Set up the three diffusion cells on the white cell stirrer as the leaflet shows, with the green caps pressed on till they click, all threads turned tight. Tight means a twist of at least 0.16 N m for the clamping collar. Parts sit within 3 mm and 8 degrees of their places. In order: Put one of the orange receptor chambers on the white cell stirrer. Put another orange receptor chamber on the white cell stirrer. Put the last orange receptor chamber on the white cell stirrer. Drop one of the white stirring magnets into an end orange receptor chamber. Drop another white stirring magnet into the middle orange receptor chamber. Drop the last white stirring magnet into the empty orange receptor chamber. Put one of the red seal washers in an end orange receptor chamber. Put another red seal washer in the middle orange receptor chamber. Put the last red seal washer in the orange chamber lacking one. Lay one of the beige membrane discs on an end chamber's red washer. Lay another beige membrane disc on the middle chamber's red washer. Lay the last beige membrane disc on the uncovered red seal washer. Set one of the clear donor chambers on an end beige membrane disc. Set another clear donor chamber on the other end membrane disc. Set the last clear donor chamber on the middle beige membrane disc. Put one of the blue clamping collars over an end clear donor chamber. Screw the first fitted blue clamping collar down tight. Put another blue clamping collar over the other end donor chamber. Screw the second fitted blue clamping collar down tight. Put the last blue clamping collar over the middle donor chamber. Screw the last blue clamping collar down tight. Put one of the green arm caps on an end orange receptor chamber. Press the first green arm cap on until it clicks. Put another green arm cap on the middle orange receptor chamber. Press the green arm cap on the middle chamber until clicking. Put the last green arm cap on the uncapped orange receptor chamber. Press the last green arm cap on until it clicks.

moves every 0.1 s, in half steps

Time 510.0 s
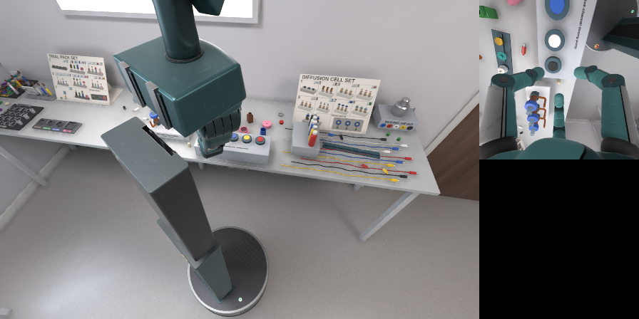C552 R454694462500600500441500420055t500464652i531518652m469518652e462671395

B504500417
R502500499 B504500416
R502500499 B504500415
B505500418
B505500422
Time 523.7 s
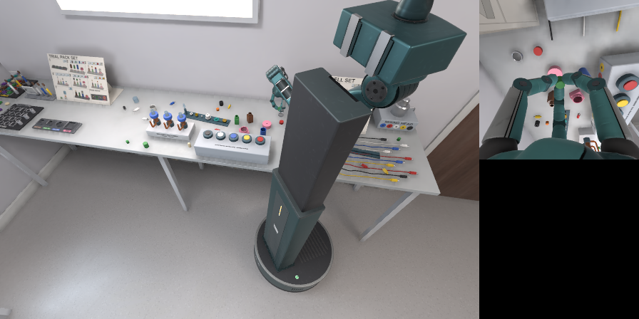C552 R541708494500600500426500433010t500489652i512507651m488507652e564664428

Ri482491489m518491489 B453501485
Ri482491489m518491489 B448501484
Ri482491489m518491489 B443501484
Ri482491489m518491489 B439501482
Ri482491489m518491489 B435501480
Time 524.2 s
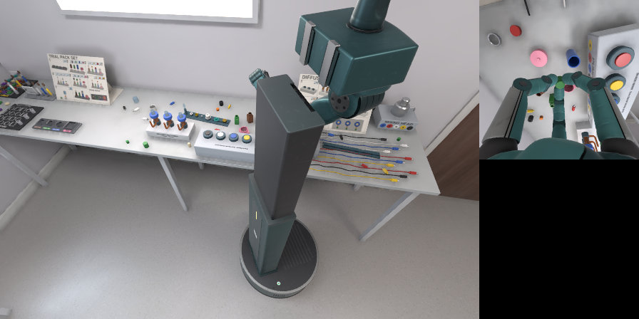C552 R522708487500600500422500438010t500489652i512507651m488507652e541664420

R498500499i482491489m518491489 B432501479
Ri482491489m518491489 B429502478
Ri482491489m518491489 B427502478
Ri482491489m518491489 B426502478
Ri482491489m518491489 B424501478
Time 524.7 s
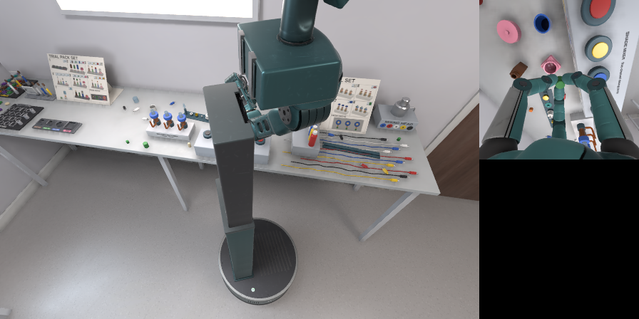C552 R496708479500600500417500445010t500489652i512507651m488507652e510664411

Ri482491489m518491489 B423502477
Ri482491489m518491489 B422502476
Ri482491489m518491489 B422502476
Ri481491489m518491489 B423502478
Ri481491489m519491489 B423502477
